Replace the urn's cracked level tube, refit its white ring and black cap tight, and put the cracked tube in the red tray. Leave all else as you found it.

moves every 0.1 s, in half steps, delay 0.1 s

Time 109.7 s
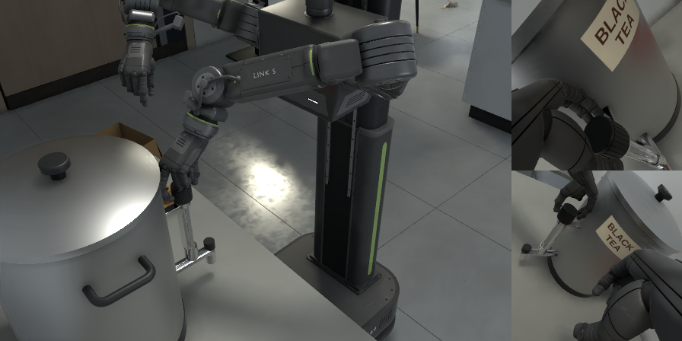C536 R434636505500600500488500401021t513516605i513563605m506536562r492534556l482532550e420605600 L456655449501600502566498575047t513490605i520430606m505431605r492466555l482467549e543591450

L502498501496368499500t499495500i500504500m500505500l500500501e387460595
L500494503496394499500e409478579
L502494504497428500500i500505500m500505500
L503496502498460499500t500496500i500505500m500505500e463498532
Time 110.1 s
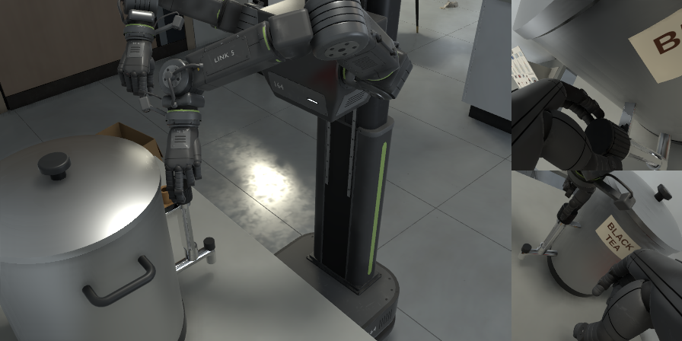C536 R434636505500600500488500401021t513516605i513563605m506536562r492534556l482532550e420605600 L456655448500600501496499600041t513487605i520433606m505434605r492466555l482467550e526584464

Lt500496500i500506500m500505500
Lt500496500i500506500m500505500
Lt500501500i500506500m500500499
Lt500496499i500503499m500503499
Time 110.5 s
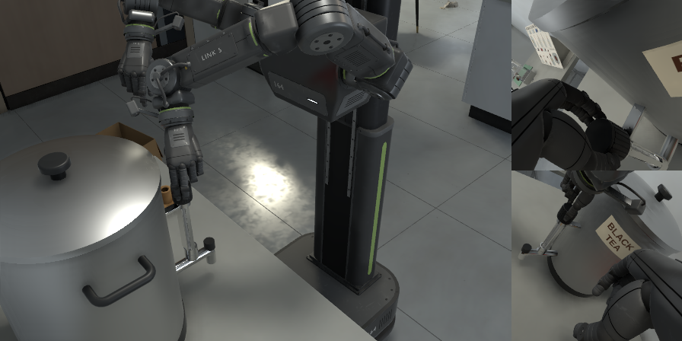C536 R434636505500600500488500401021t513516605i513563605m506536562r492534556l482532550e420605600 L456655449500600500479500598034t512485605i520439606m505438606r492466555l482467550e522583468

Lt501489498i499505498m500505498r500500498l500500498
Lt501485497i499506498m500507498
L503500502t501489498i499505499m500505499r500500497l501500498
Lt501489498i499506499m500506499l501499498
Lr500500498
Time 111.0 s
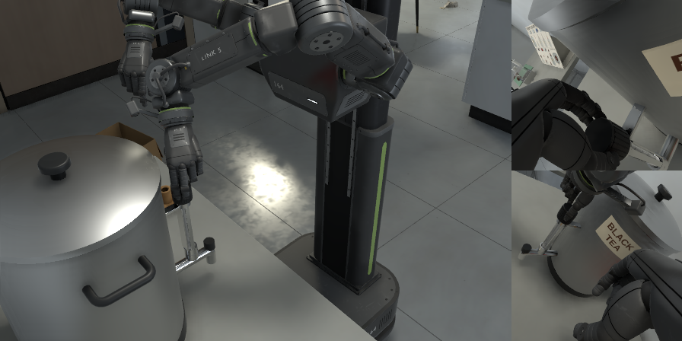C536 R434636505500600500488500401021t513516605i513563605m506536562r492534556l482532550e420605600 L456655449500600500479500598032t513483604i520439605m505439605r492467553l482467548e522583468

Lr500500498l500500498
Lt500489498i499507499r500500498l500500498
Lt500488498m500507498r500500498
Lr500500498l500500498
L503500502500504500500r500500498
L503500502500520500500t501487497r500499498l500499498
L502500501500544500500i499508498
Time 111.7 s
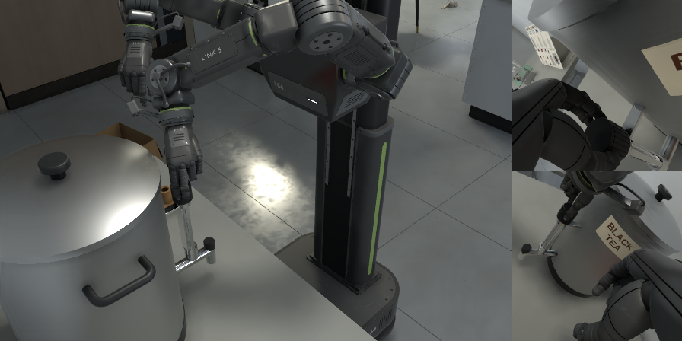C536 R434636505500600500488500401021t513516605i513563605m506536562r492534556l482532550e420605600 L456655449500600500480500598032t513483604i520439606m506439605r492467549l482467544e522583468

L502500501502580501500t500485497i499509498m499508498
L503500502502610501500r499499499l500499499
L503500502502632501500e605542406
L503500502500640500500
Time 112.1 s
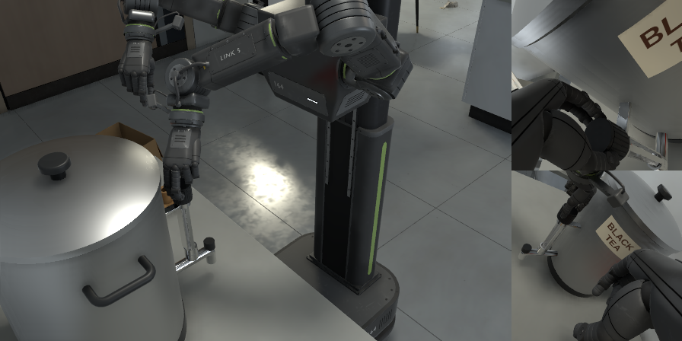C536 R434636505500600500488500401021t513516605i513563605m506536562r492534556l482532550e420605600 L455655449500600500517500598031t513483604i520440605m505439605r492466548l482465543e530582462

L503500502499644502500
L504500501500644503500
L504500501500644503500t501486497r500499500
L503500500500644503500
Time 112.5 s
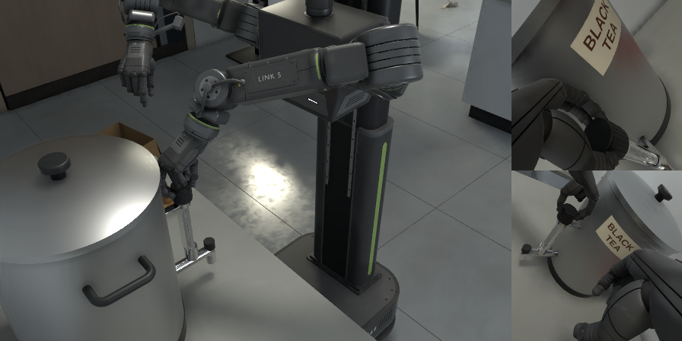C536 R434636505500600500488500401021t513516605i513563605m506536562r492534556l482532550e420605600 L456655449502600500589498545031t512483604i520439605m504438605r491465547l482465543e547592448

L503500500500644503500
L501500498502644501500
L501500498503644502500e444582485
L502500501506640502500e419558502
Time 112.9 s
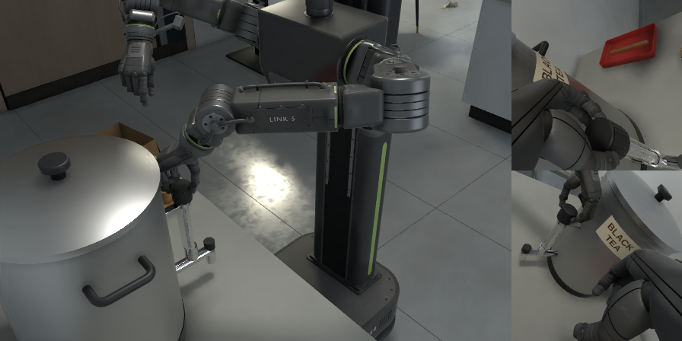C536 R434636505500600500488500401021t513516605i513563605m506536562r492534556l482532550e420605600 L456655449502600498594497465031t513483604i520439605m504439605r491464547l482465543e551608440

L502500501506620502500
L503500502506588502500t499489498i499507499m501506498
L503500502503536502500t500496500i500502500m500502500
L503500502502484501500t500501500i500499500m500499500e507494498
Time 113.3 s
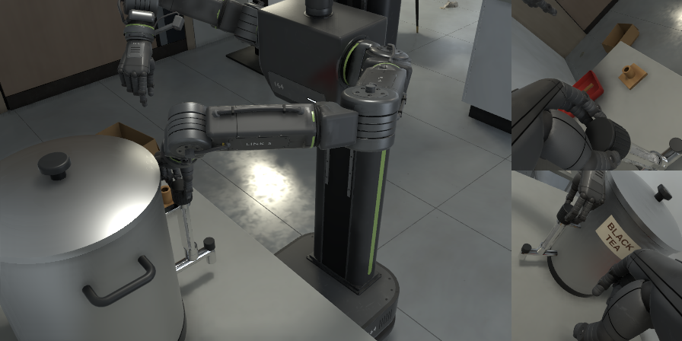C536 R434636505500600500488500401021t513516605i513563605m506536562r492534556l482532550e420605600 L456655449500600499558499419031t514483604i520439605m505439605r491464547l482465543e540616441

L503500502500430500500t500501500m499498500
L502498501500392500500t500501500i500498500m500498500
L503498502500370500500t500502500i500498500m500498500e573438502
L503496502502360501500t500506500i500494500m500495500r500501501l500501501
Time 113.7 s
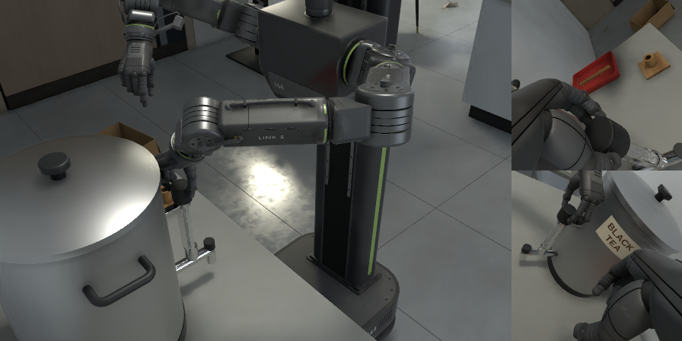C536 R434636505500600500488500401021t513516605i513563605m506536562r492534556l482532550e420605600 L456655448501600499583498444036t514485605i521437606m504437606r491464547l482465543e545613440

L502496504502358504500i499493500m500494500r500501504
L502496504502358504500t499504500i499495500r500501503l500501503e497408540
L502496504500358503500m501498500r500501506e470432537
L500496503499356504500l501501505
